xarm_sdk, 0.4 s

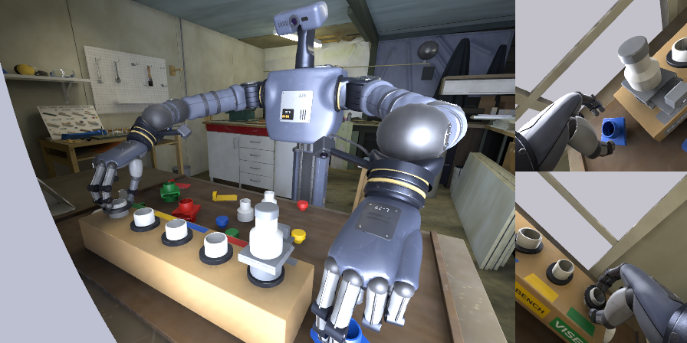R 731 -150 113, 27 1 -96, 95 17 26, 39, tips 15 16 124, 23 71 125, 6 69 125, -10 42 57, -21 41 52. L 740 325 87, 0 0 -100, -98 18 0, 57, tips 15 -11 124, 24 -83 125, 6 -83 125, -10 -40 66, -21 -39 60. Base. Camera 972 344 321, -82 -49 -29, -51 86 0
right.set_servo_cartesian([730.8, -149.5, 112.9, 164.7, 2.1, 99.9])
right.set_gripper_position(342)
right.move_thumb(14.5, 16.1, 124.3)
right.move_index(23.3, 70.7, 125.3)
right.move_middle(6.4, 68.8, 125.2)
right.move_ring(-9.9, 42.3, 57.0)
right.move_little(-21.3, 41.1, 52.1)
left.set_servo_cartesian([740.5, 324.8, 87.4, -179.8, 0.0, -100.1])
left.set_gripper_position(509)
left.move_thumb(15.1, -10.6, 124.4)
left.move_index(23.7, -83.2, 125.0)
left.move_middle(6.4, -82.9, 125.1)
left.move_ring(-9.9, -39.8, 65.8)
left.move_little(-21.3, -38.5, 59.6)
base.move(0.0, 0.0, 0.0)

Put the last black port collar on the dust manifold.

right.set_servo_cartesian([730.2, -150.1, 112.7, 164.8, 2.1, 99.9])
right.set_gripper_position(362)
right.move_thumb(14.6, 14.1, 124.2)
right.move_index(23.4, 72.6, 125.1)
right.move_middle(6.4, 70.6, 125.1)
right.move_ring(-10.0, 42.6, 56.8)
right.move_little(-20.9, 41.1, 52.0)
left.set_servo_cartesian([740.5, 324.9, 72.6, -179.8, 0.0, -100.1])
left.set_gripper_position(403)
left.move_thumb(15.2, -16.8, 124.4)
left.move_index(23.7, -75.9, 125.0)
left.move_middle(6.4, -76.0, 125.1)
left.move_ring(-9.9, -39.9, 65.6)
left.move_little(-21.1, -38.5, 59.6)
base.move(-0.1, 0.0, 0.0)
